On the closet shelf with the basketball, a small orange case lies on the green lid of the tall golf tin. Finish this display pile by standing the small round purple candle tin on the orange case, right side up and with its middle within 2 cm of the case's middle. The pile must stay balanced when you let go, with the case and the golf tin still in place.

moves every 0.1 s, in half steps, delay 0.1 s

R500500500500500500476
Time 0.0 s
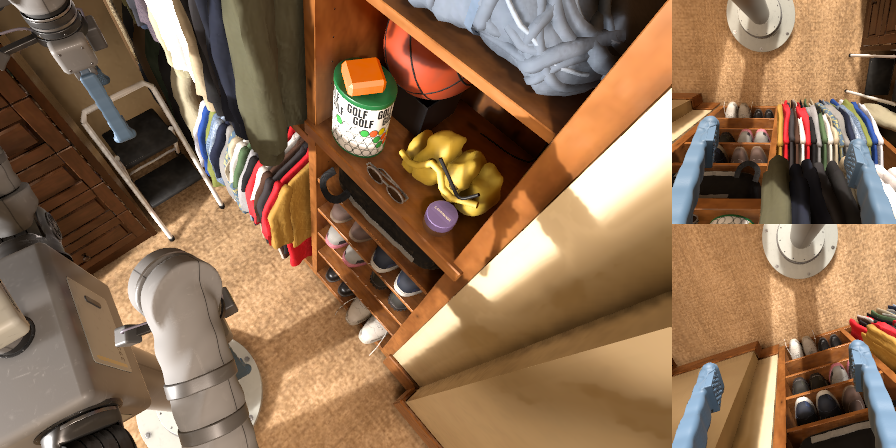C564 R459679283500600500449500586124e480646209 L407644372500600500448500586124e335620382

R513502510504498496500
R533506523510498490500
R564510543518496481500
R591514558526494475500
R610516570530492471500
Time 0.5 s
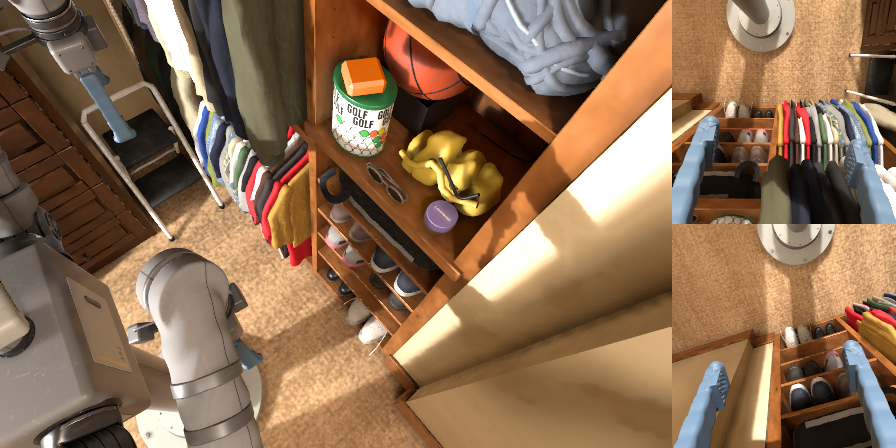C564 R465680288507600507447498585102e481647209 L407644372500600500448500586124e335620382

R620518574532492467500
R624518576530492465500
R624516576530490465500
R622516574530490465500
R622514574530490465500
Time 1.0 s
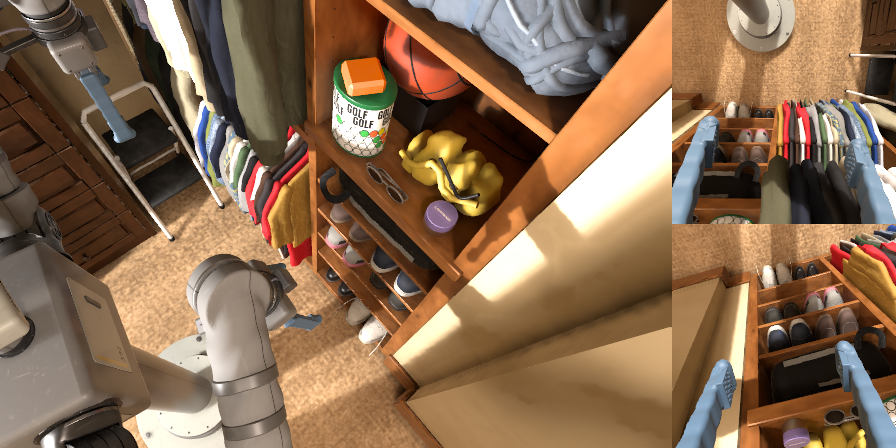C564 R491684304528592529440493580100e486654208 L407644372500600500448500586124e335620382

R622514574530490465500
R622512574530490465500
R624512573530492465500
R624510573531492464500
R624510573530492462500
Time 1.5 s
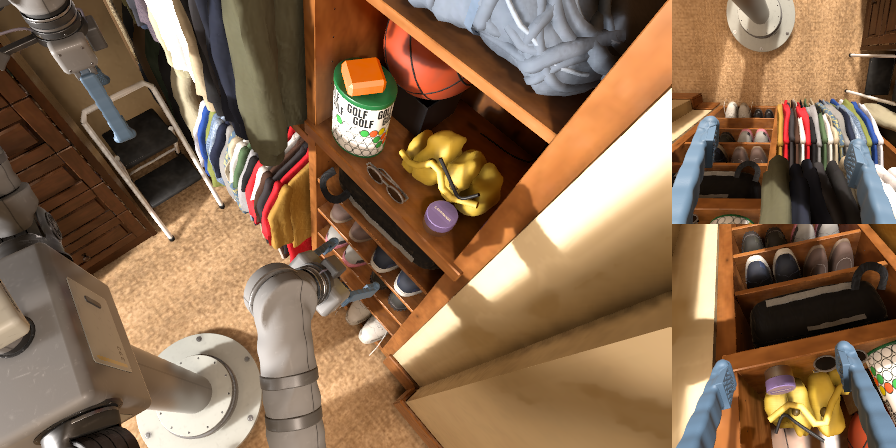C564 R517687319545574549433492574100e491665209 L407644372500600500448500586124e335620382

R624510573530490462500
R622508571530490462500
R621508573530490462500
R611510569526492464500
R600512564522494468500
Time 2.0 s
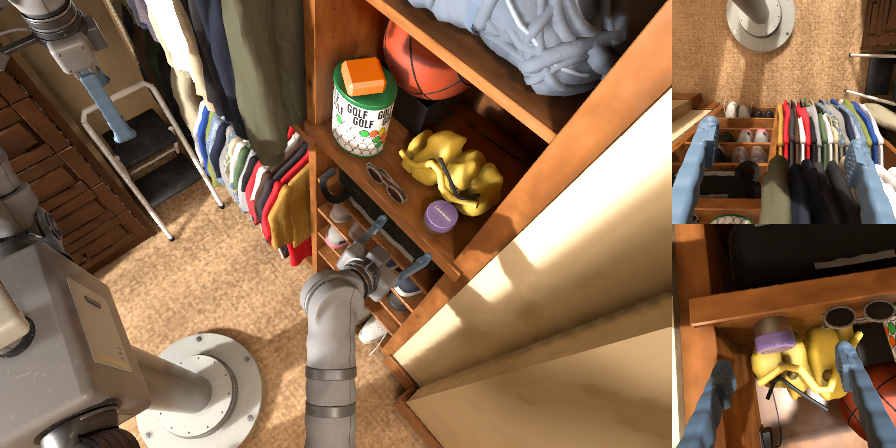C564 R543689335558549566426496568100e496679212 L407644372500600500448500586124e335620382

R578514551516496477500
R555514541511498486500
R533510526
hold
hold
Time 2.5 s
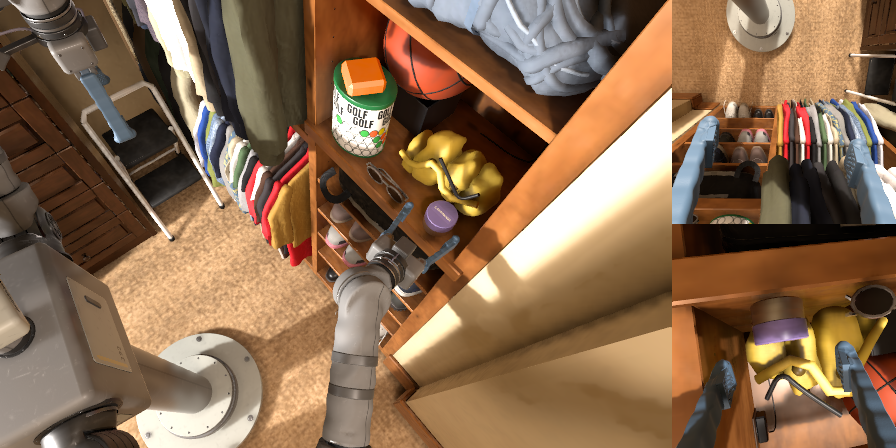C564 R557692344562535571425500566100e499688218 L407644372500600500448500586124e335620382

R501500501
hold
hold
R507514507
R517530516
R534546534
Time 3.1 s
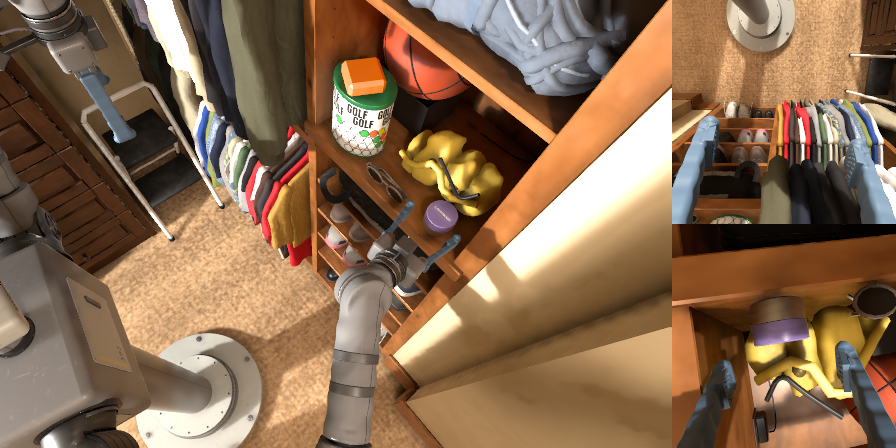C564 R558692345562534571425500566100e499688219 L407644372500600500448500586124e335620382

R544554550
R547546552501500499500
R541536547
R531520534
R521512525
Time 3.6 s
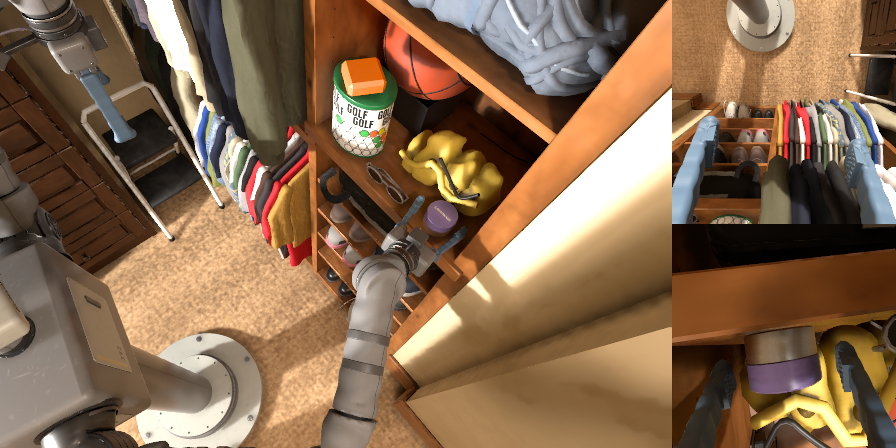C564 R567702355562534571425500566100e501693229 L407644372500600500448500586124e335620382

R512506514
hold
hold
R500500500500500500460
R500500500500500500460
R500500500500500500460
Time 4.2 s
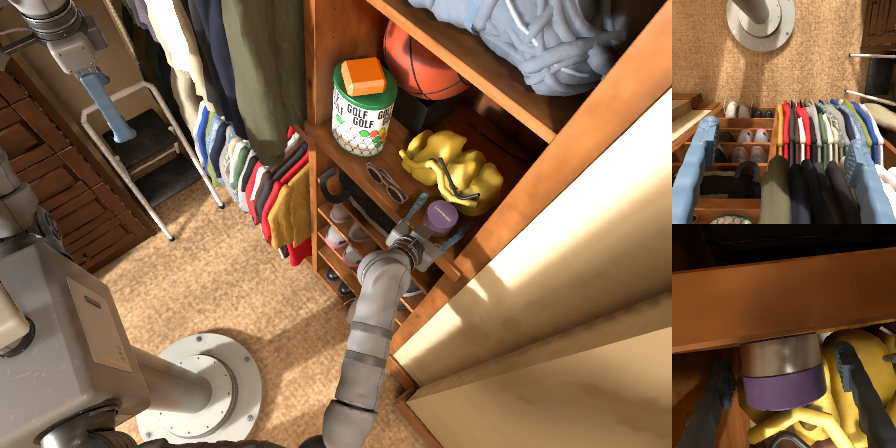C564 R569703357562534571425500566100e501694233 L407644372500600500448500586124e335620382

hold
R500500500500500500472
hold
hold
hold
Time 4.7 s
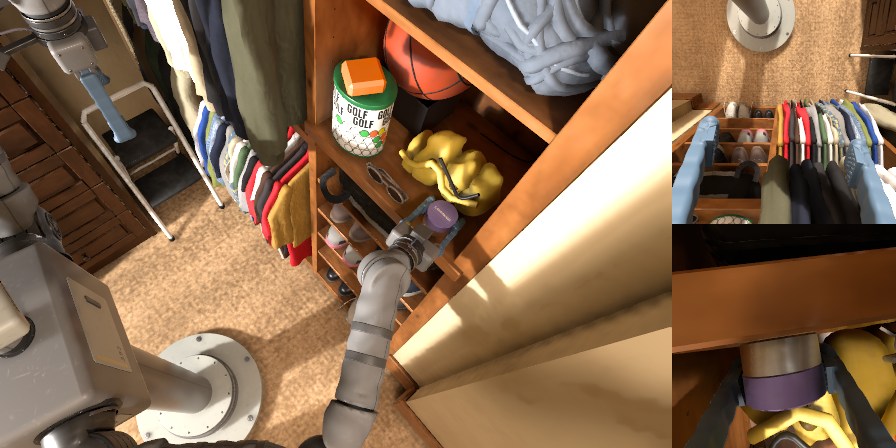C564 R569703357562534571425500566065e501694233 L407644372500600500448500586124e335620382

R494488495
R487476488
R475454480
R464438474
R458414477
R454392484
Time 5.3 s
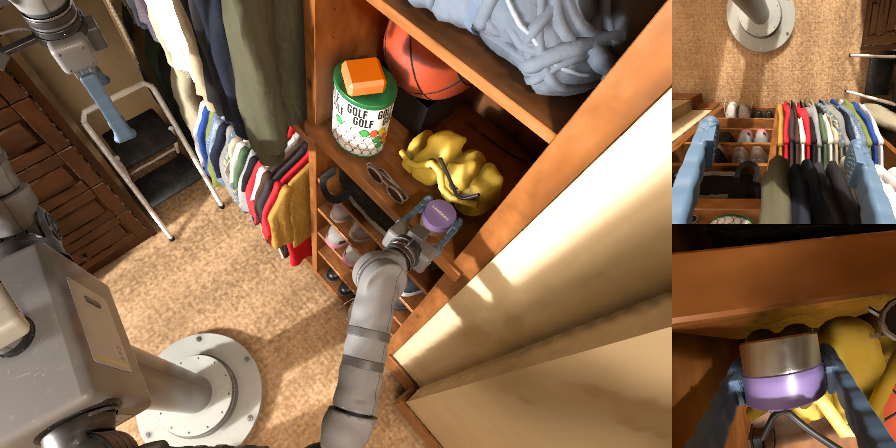C564 R565697354562534571425500566065e500691230 L407644372500600500448500586124e335620382

R453378500
R451376514
R449380531
R445384544500498500500e482434554
R442390558
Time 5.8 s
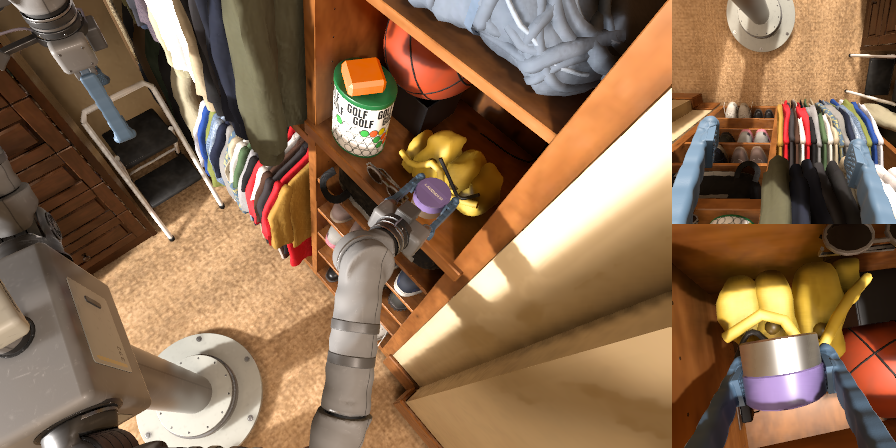C564 R555672355562534571425500566065e498677231 L407644372500600500448500586124e335620382

R438398568
R439410580
R438420590
R439432599
R440444608500498500500
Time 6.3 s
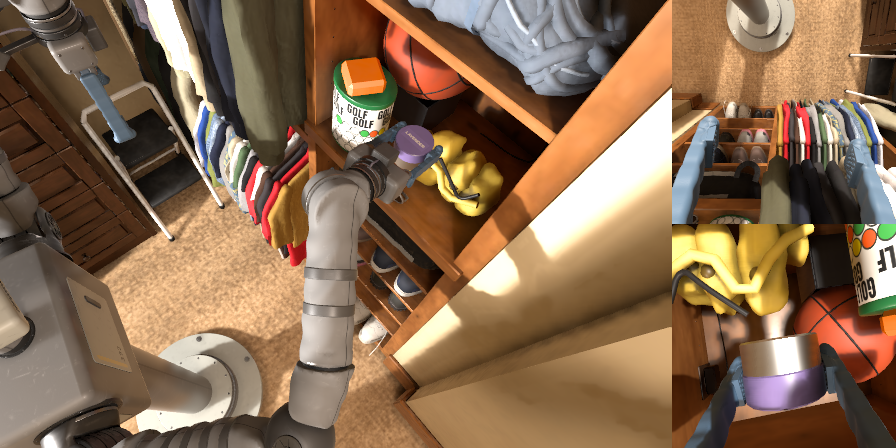C564 R542651370561534571424500565065e492663247 L407644372500600500448500586124e335620382

R443456613
R444468618
R446480622
R449492625
R454502616
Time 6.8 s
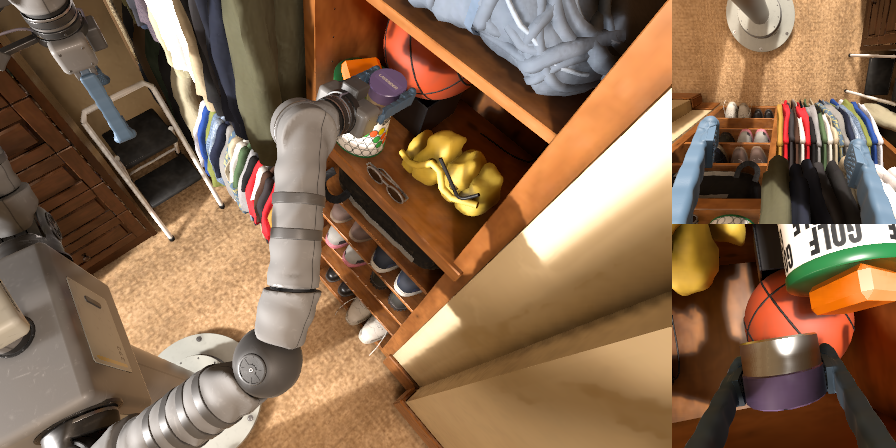C564 R530642394560535572423500564065e479655272 L407644372500600500448500586124e335620382

R462510604
R473514579
R482518557
R491512533
hold
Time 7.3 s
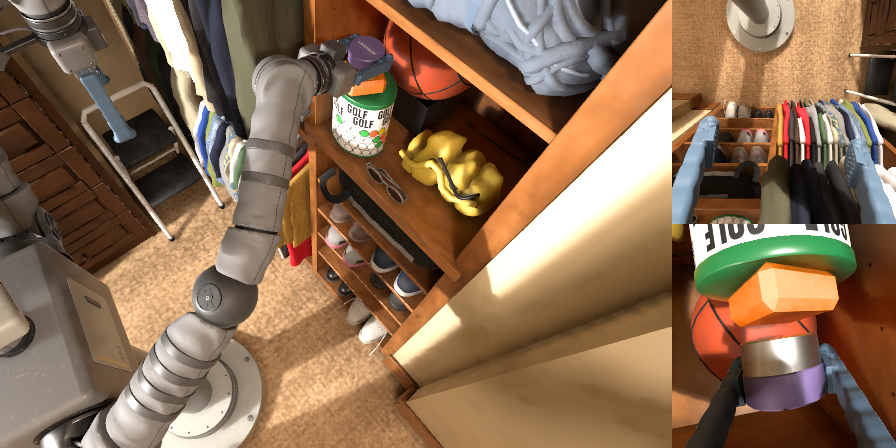C564 R522644415560535572423500564065e462657295 L407644372500600500448500586124e335620382

R499502504
hold
hold
hold
R501502499
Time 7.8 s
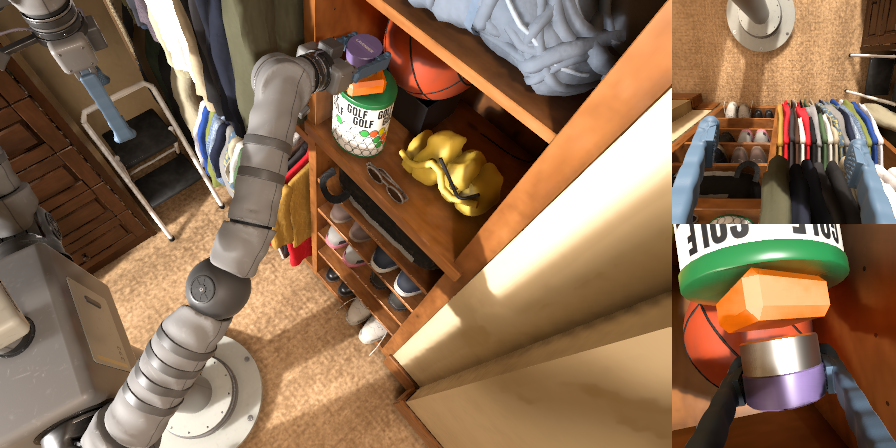C564 R522645417560534572423500564065e459658297 L407644372500600500448500586124e335620382

R503506500
R504508501
R503510503
R503510503
R504512501
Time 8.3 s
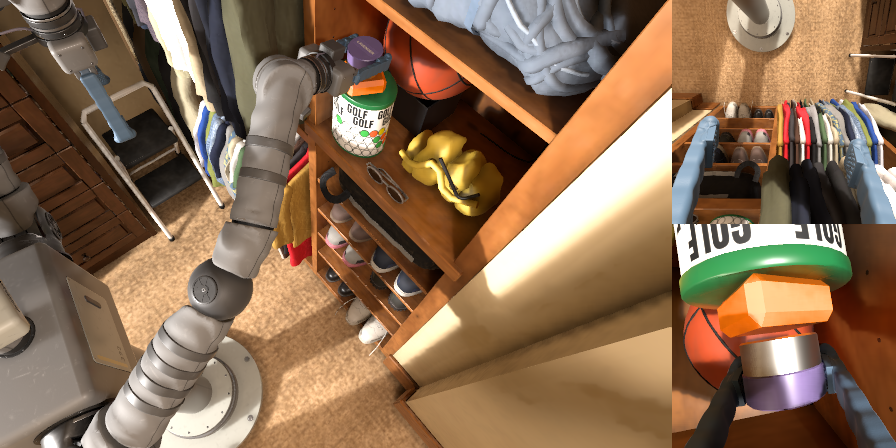C564 R522646417560534572423500564065e460658297 L407644372500600500448500586124e335620382

R504510501
R503510500
R500508500
hold
R500500500500500500500
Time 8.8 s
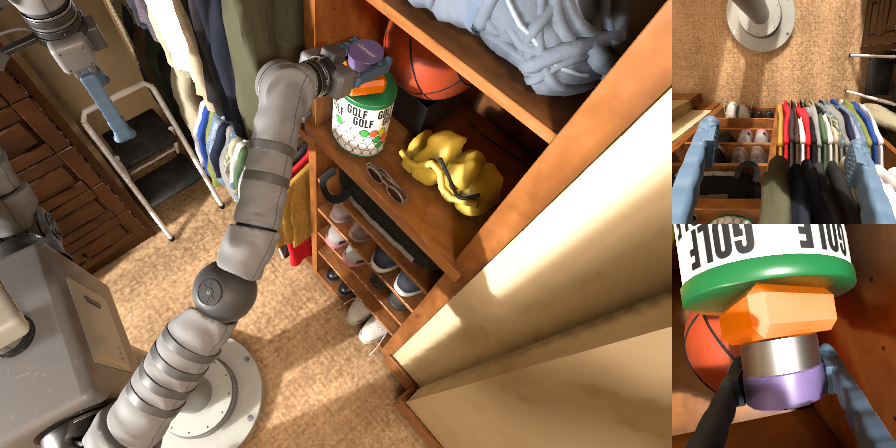C564 R523648417561534572424500564065e462659296 L407644372500600500448500586124e335620382

hold
hold
hold
hold
hold
R499500501500500500534
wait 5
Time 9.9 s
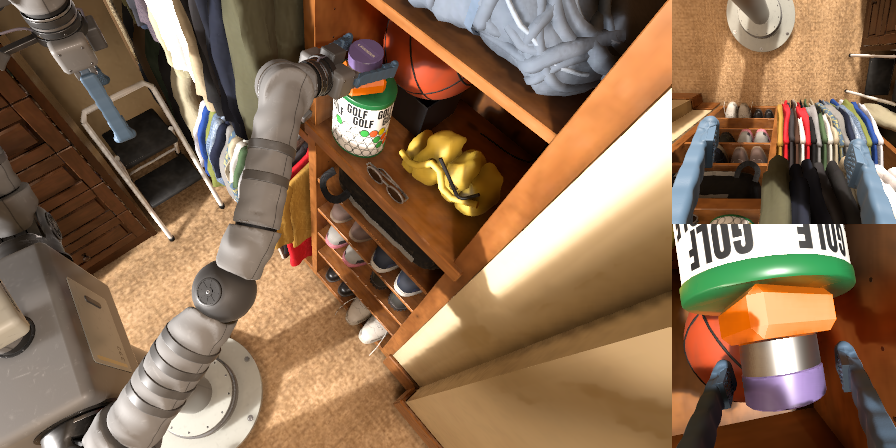C564 R523648417561534572424500564099e461659297 L407644372500600500448500586124e335620382

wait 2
R487496485
R472492465
R450486436
R432486414
R419484402
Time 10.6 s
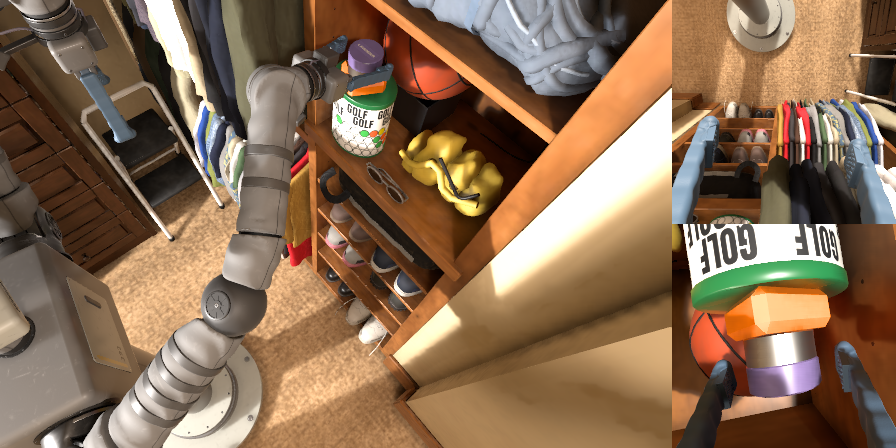C564 R519647412561533572424500565099e468656289 L407644372500600500448500586124e335620382

R418484401
R430486414
R447490436e514476442
R469494463
hold
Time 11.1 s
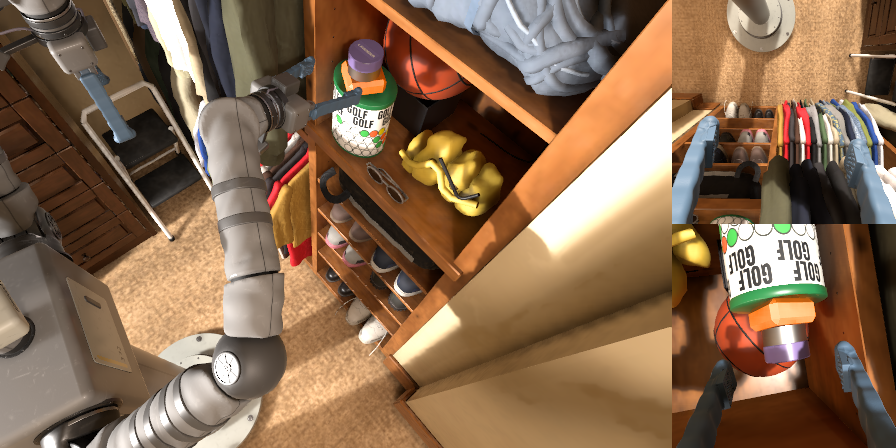C564 R503643393561533572424500565099e476647268 L407644372500600500448500586124e335620382

hold
hold
hold
hold
hold
